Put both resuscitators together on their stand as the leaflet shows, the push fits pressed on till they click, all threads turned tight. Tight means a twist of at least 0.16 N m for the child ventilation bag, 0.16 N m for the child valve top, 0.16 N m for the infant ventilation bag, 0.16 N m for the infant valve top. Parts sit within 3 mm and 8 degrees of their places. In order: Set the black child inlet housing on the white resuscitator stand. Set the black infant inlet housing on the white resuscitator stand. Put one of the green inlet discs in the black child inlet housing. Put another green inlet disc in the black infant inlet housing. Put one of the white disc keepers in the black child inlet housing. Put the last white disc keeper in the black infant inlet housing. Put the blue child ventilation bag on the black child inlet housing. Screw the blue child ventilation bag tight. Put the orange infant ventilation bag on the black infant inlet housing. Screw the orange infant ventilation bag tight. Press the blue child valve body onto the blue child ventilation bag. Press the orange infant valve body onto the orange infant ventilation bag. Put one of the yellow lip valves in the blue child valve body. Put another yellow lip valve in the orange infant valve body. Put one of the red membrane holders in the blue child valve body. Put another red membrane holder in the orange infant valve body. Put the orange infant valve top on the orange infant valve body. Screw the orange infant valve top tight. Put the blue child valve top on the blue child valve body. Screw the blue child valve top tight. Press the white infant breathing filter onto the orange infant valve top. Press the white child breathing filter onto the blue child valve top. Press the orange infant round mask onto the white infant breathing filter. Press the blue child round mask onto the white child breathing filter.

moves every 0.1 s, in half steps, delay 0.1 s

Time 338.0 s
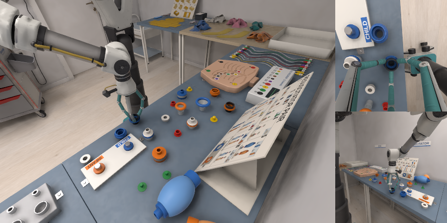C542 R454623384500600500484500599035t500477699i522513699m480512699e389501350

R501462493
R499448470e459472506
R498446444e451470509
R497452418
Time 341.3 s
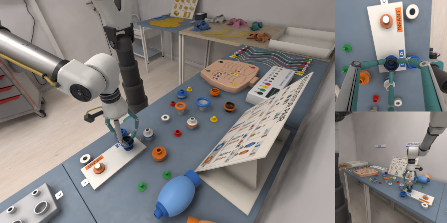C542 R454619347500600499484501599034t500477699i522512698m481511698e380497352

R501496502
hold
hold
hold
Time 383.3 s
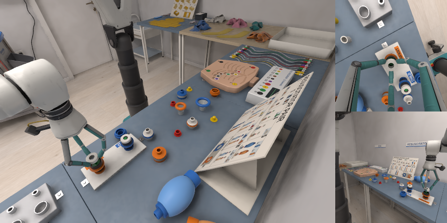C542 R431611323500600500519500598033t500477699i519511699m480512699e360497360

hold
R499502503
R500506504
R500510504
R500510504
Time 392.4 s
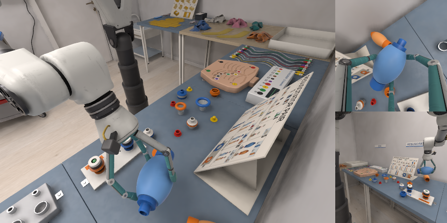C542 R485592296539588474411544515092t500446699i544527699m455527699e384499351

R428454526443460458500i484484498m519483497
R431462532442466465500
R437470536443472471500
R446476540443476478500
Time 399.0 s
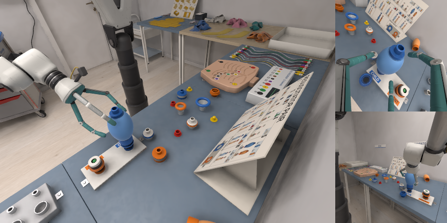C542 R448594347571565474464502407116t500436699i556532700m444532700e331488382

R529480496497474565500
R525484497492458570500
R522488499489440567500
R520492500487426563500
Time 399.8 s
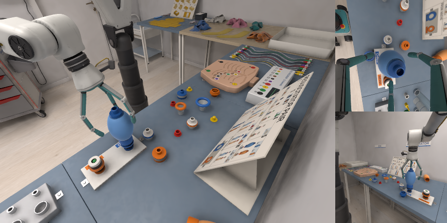C542 R452593347524597491528484405115t500436699i555532700m444532700e351496365

R513510500503424536500t500505500i496498500m504498500
R509514500504440529500t500505500i496498500m504498500e579476461
R505512502503462521500t500505500i496498500m504498500
Rt500505500i496498500m504497500
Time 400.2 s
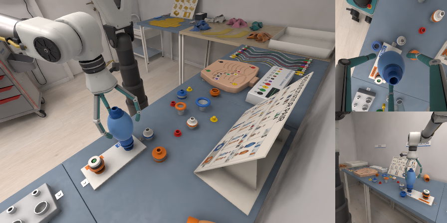C542 R453595347505600499570496428104t500443699i551529700m449530700e366497357

R499500503t500505500i496497500m504497500
Rt500505500i496497500m504497500
R499496503500500500500t500505500i496497500m504498500
Rt500505500i496498500m504498500
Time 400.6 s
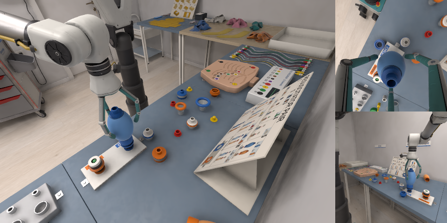C542 R453596347500600500575500434091t500449699i546526700m454526700e369495355

R501498502500506500500t500505500i496498500m504498500
R501498502500544500500t500505500i496498500m504498500
R501498502500586500500t500499500i496498500m504498500
R502498504500616500500t500501500i499500500m501499500
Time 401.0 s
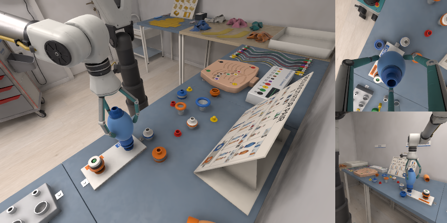C542 R453596347500600500571500429082t500454700i542524700m458524700e370495355

R502498504500628500500t500507499i493496499m507496499
R500498504500632500500t500513498i487493498m513493498e494498501
R499498503498634501500t500515498i483491497m517490497
R499498503498634501500
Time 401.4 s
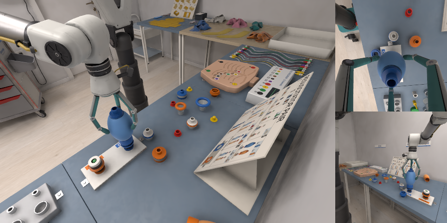C542 R453597347500600500508500400080t500455699i541523699m459524699e369496355

R499498503500634500500t500513499
R499498503500634500500i483491498
R499498503500634500500
R499498503498634501500e500498500
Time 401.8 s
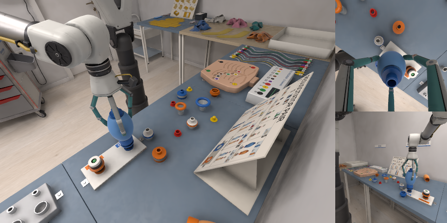C542 R453597347500600500435500424079t500455699i541523699m460523699e369496355

R499498503498634501500
R497498503498634501500
R497498503500634500500
R497498503500634500500
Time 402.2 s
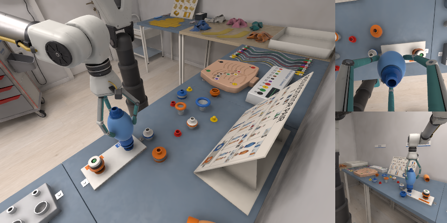C542 R453597347500600500400500492079t500455699i541523699m460523699e369496355

R498498505500634500500e498500501
R498498505500634500500
R500498504500634500500
R500498504500634500500
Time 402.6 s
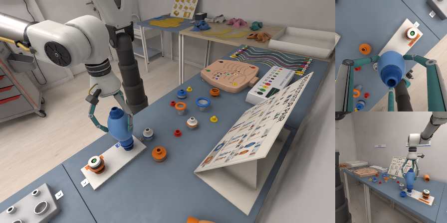C542 R453597347500600500423501564079t500455699i541523699m460523699e369496356

R500498504501634502500
R500498504500634500500e500500500
R500498504500634500500
R500498504500634500500
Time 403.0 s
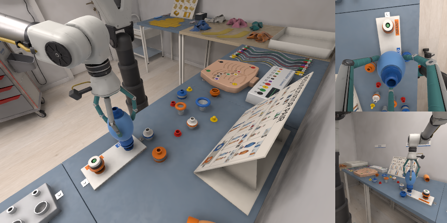C542 R453597346500600500491500600079t500455699i540523699m460523699e369497356

R500498504500634500500
R500498504500634500500
R500498504500632500500e498500501
R500498504500632500500i484491497
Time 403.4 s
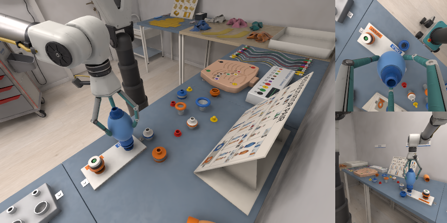C542 R453597347500600499564501577079t500455699i540523699m459523699e369497356

R500498504499626498500t500510499i488493499m512493499
R500498504499592498500t500503500i496498500m504498500
R500498504500544500500t500499500i501500500m499500500
R502498504500474500500t500499500i501501500m499500500
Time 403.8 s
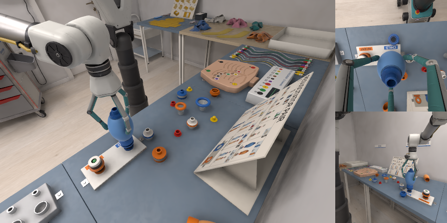C542 R453597347500600499599500516080t500454699i541523700m459523699e369497356

R502498504500416500500t500498500i502501500m499501500e500498500
R502498504500378500500t500498500i502501500m499502500
R500496504500364500500t500494500i505502500m496503500
R501496502500360500500t500494500i504502500
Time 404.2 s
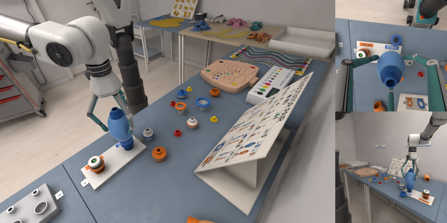C542 R453597347500600500588500547085t500451699i543524700m457524699e369497356

R501496502500360500500t500496500m498502500e498498501
R499498503500360500500
R499498503500360500500i500501500
R499498503500360500500
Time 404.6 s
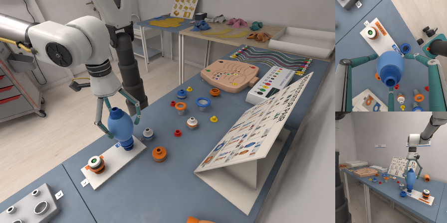C542 R453597347500600500526500596094t500446699i546526700m454527699e369497356

R499498503500360500500e500498500
R499496503500360500500
R501496502500358500500
R502496504500358500500
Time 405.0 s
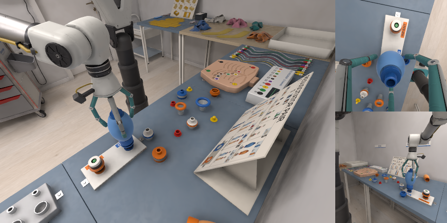C542 R453597347500600500447500585094t500446699i546527700m454527699e369496355

R502498504500360500500e500498500
R500498504500360500500
R499498503500360500500
R499498503500358500500
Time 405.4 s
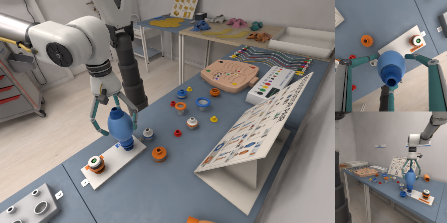C542 R453597347500600500402500519094t500446699i546527700m454527699e370496355

R499498503500358500500e494496501
R499498503500360500500
R502496504500360500500
R502496504500360500500
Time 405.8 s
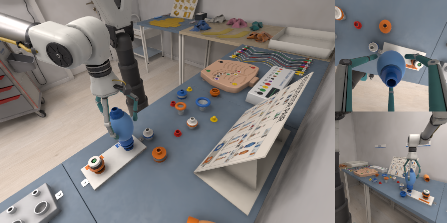C542 R453597347500600500419500441094t500446699i546527700m454527699e370496355

R500496504500360500500
R499498503500360500500e498496501
R499498503500360500500
R501498502500358500500
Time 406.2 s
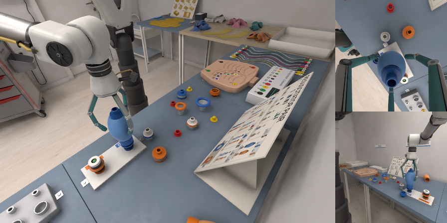C542 R453597347500600500488500401094t500446699i546527700m454527699e369496355

R500498504500358500500t500503500i498499500m502498500
R499498503500360500500t500505500i496497500m504497500
R499496503500368500500t500505500m504497500
R499496503500406500500t500505500i496497500m505498500
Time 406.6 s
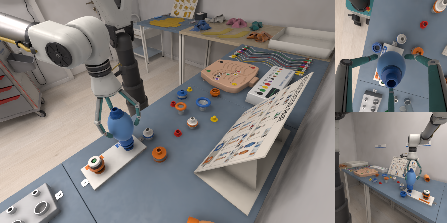C542 R453597347500600500565499424089t500449699i544526700m456525699e369496355

R500496504501448502500t500505500i496498500m504498500e504496498
R500498504t500505500i495498500m504498500
Rt500502500i497498500
Rt500506499i491494499m510495499
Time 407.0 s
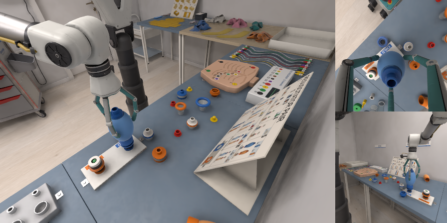C542 R453597347500600500590500457082t500453700i541524700m458524699e370495355

Rt500511499i485490498m517491498
R501498502500524500500t500513498i484490497m518491497
R501498502500568500500i484490497
R500498504500608500500
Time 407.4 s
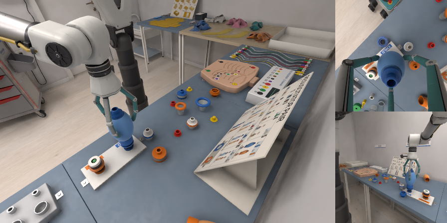C542 R453597347500600500589500455080t500454699i540523700m460523699e370495355

R500498504498630501500
R500498504498638501500m516490498e498500501
R501498502500640500500
R501498502499642498500i482492498
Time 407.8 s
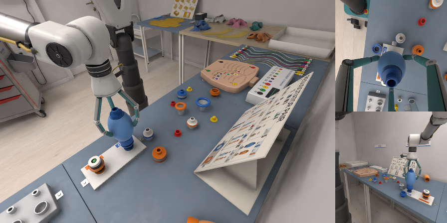C542 R453597347500600500541500409079t500455699i541523699m460524699e370496355

R499498503499642498500
R499498503500642500500
R499498503500640500500e500498500
R499498503500640500500
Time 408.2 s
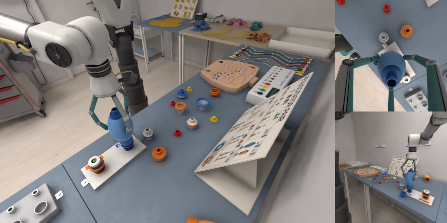C542 R453597347500600500461500408079t500455699i540523700m460523699e369496356

R499498503500640500500
R499498503500642500500
R499498503500642500500
R498498505500642500500
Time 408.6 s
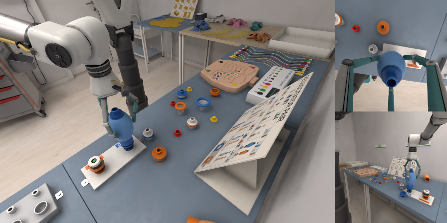C542 R453597347500600500406500466079t500455699i540523700m460523699e369496355

R498498505500640500500e498500501
R498498505500640500500
R500498504500640500500
R500498504500640500500
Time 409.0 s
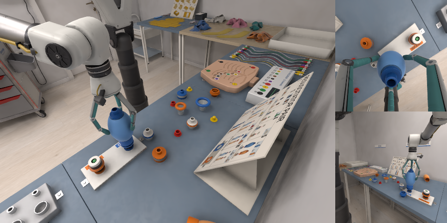C542 R453597347500600500411500546079t500454699i540523700m460523699e369496356

R500498504500640500500
R500498504500642500500e500498500
R500498504500642500500
R500498504500642500500
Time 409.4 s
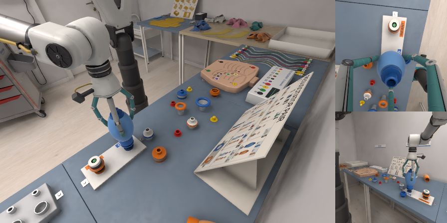C542 R453598347500600500473500596079t500454699i540523700m460523699e369497356

R500498504500640500500
R500498504500640500500m517492498
R500498504500640500500
R500498504500642500500e500498500
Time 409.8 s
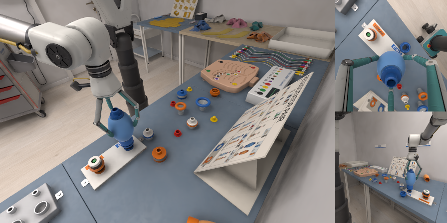C542 R453598347500600500552500585079t500454699i540523700m459523699e369497356

R500498504500642500500
R502498504500616500500t500506500i492496499m509496499
R502498504500572500500t500499500i500499500m500499500
R500498504500510500500i501500500m499500500
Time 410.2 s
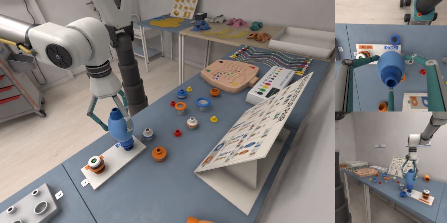C542 R453598347500600500598500522080t500454699i540523700m459523699e369497356

R500498504500444500500t500499500i501501500m499501500
R499498503500394500500t500499500i502502500m499501500
R501498502500370500500t500497500i503502500m499502500
R501496502500362500500t500495500i505503500m496503500e500498500
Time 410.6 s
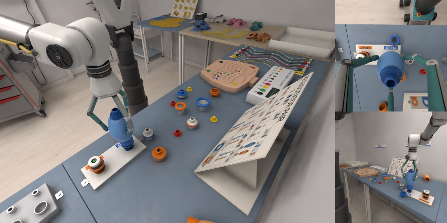C542 R453598347500600500593500538084t500452699i542524700m457524700e369497356

R501496502500360500500
R499496503500360500500m498501500
R500498504500360500500
R500498504500360500500e494496501
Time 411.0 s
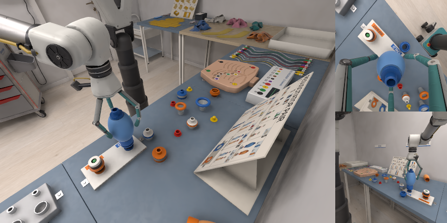C542 R453598347500600500537500593094t500447699i546526700m453527700e369497355

R500498504499358498500
R501496502499358498500
R499496503500358500500
R499498503500360500500e500496500
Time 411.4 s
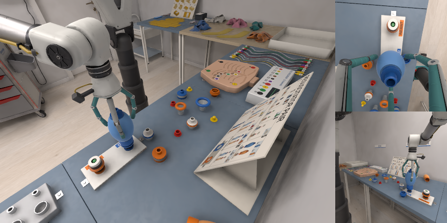C542 R453598347500600500456500590094t500447699i546526700m453527700e369497356

R501498502500360500500
R502498504500360500500
R500498504500360500500
R500498504500360500500
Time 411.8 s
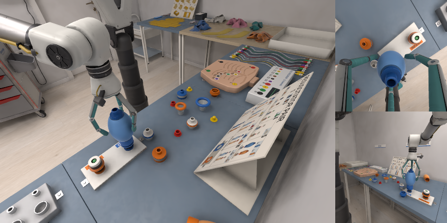C542 R453598347500600500404500530094t500447699i546526700m453527700e370496355

R499496503499360498500e496496502
R499496503499358498500
R499496503500358500500
R499498503500360500500
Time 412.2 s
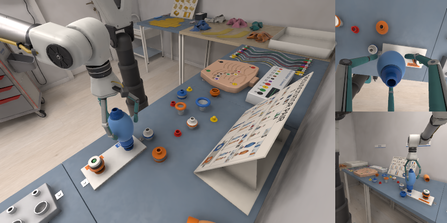C542 R453598347500600500413500450094t500447699i546526700m453527700e370496355

R501498502500360500500
R501498502500360500500
R500498504500360500500e500498500
R500498504500360500500
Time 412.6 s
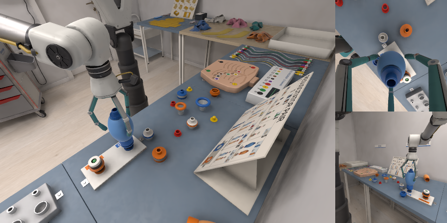C542 R453598347500600500478500403094t500447699i546526700m453527700e369496355

R500496504500358500500
R499496503500358500500t500505500i496498500m504498500
R499496503500360500500e500496500
R499498503500384500500t500505500i496498500m504498500
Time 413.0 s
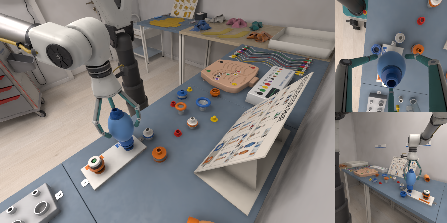C542 R453598347500600500557500418092t500448699i546526700m454526700e370496355

R502498504500428500500t500505500i496498500m504498500
Rt500505500i496498500m504498500
Rt500500501i496498500m501500500
Rt500502500m503498500
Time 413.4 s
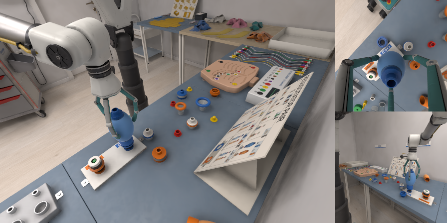C542 R453598347500600500590500456082t500454699i541524700m458524700e370495355

Rt500508499i491495499m510495499
Rt500514498i486491498m516491498
Rt500514498i484490497m518491497
R501498502
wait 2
R501498502500544500500m516490498
